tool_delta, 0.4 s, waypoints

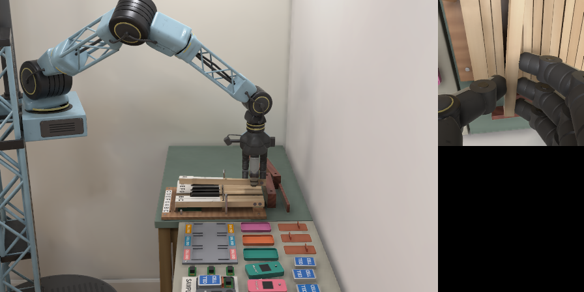R 121 722 1779, 0 100 9, 7 -9 99, 6, tips 0 -15 175, 30 15 177, 0 14 177, -30 14 178. Camera 833, 0 32 95, 100 0 0

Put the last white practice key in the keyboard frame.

R509501519500502488494t500527486i500486494m500485494r500485494
